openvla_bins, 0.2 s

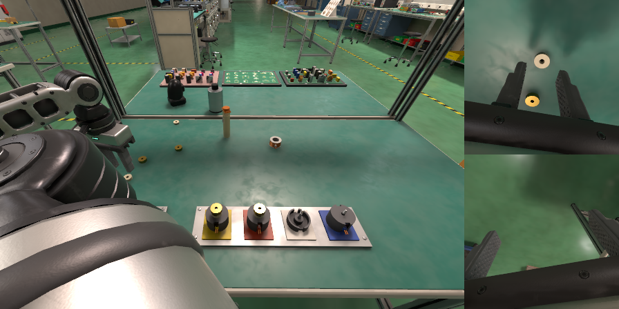R 435 266 -114, 0 75 66, -50 -58 65, 110. L -294 29 503, 0 75 66, -97 -16 19, 38. Base. Head 49 41. Camera 406, 0 -75 -66

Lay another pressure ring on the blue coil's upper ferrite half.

128 128 128 128 128 128 255 128 130 129 128 128 128 88 128 128 128 128 128
